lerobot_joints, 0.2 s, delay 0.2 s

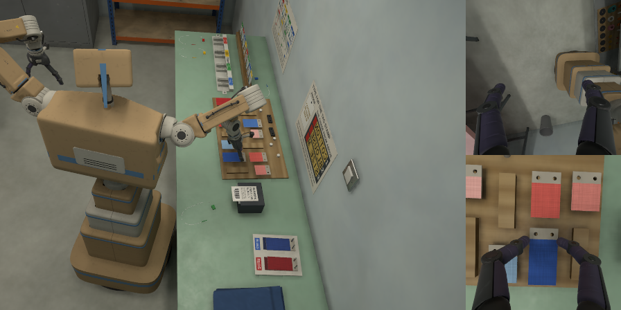R joints -38 130 -5 128 -45 -20 -53, 263 -529 45, 10 -35 -93, -96 -28 0, 45, tips 0 -31 146, 0 30 146. L joints -8 132 18 124 -67 35 -128, 289 413 235, 0 0 -100, 0 -100 0, 126, tips 0 75 146, 0 -74 147. Torso joints 449. Base. Camera -915 -454 1528, 62 -2 -79, 16 -98 15
{"right_j1.pos": -38.5, "right_j2.pos": 129.5, "right_j3.pos": -4.7, "right_j4.pos": 128.2, "right_j5.pos": -44.7, "right_j6.pos": -20.2, "right_j7.pos": -53.4, "right_grip.pos": 36, "right_thumb_x.pos": 0.0, "right_thumb_y.pos": -31.2, "right_thumb_z.pos": 145.9, "right_index_x.pos": 0.0, "right_index_y.pos": 30.2, "right_index_z.pos": 146.3, "left_j1.pos": -7.9, "left_j2.pos": 131.9, "left_j3.pos": 18.0, "left_j4.pos": 124.2, "left_j5.pos": -67.0, "left_j6.pos": 35.4, "left_j7.pos": -127.7, "left_grip.pos": 100, "left_thumb_x.pos": 0.0, "left_thumb_y.pos": 74.6, "left_thumb_z.pos": 146.0, "left_index_x.pos": 0.0, "left_index_y.pos": -74.1, "left_index_z.pos": 146.5, "t1.pos": 449.0, "forward.pos": 0.0, "left.pos": 0.0, "turn_left.pos": 0.0}

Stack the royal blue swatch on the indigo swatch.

{"right_j1.pos": -41.4, "right_j2.pos": 129.2, "right_j3.pos": -3.6, "right_j4.pos": 127.6, "right_j5.pos": -44.0, "right_j6.pos": -21.7, "right_j7.pos": -53.2, "right_grip.pos": 36, "right_thumb_x.pos": 0.0, "right_thumb_y.pos": -31.8, "right_thumb_z.pos": 145.9, "right_index_x.pos": 0.0, "right_index_y.pos": 30.9, "right_index_z.pos": 146.1, "left_j1.pos": -7.9, "left_j2.pos": 131.9, "left_j3.pos": 18.0, "left_j4.pos": 124.2, "left_j5.pos": -67.0, "left_j6.pos": 35.4, "left_j7.pos": -127.7, "left_grip.pos": 100, "left_thumb_x.pos": 0.0, "left_thumb_y.pos": 74.5, "left_thumb_z.pos": 146.0, "left_index_x.pos": 0.0, "left_index_y.pos": -74.1, "left_index_z.pos": 146.5, "t1.pos": 449.0, "forward.pos": -0.1, "left.pos": 0.0, "turn_left.pos": 0.0}
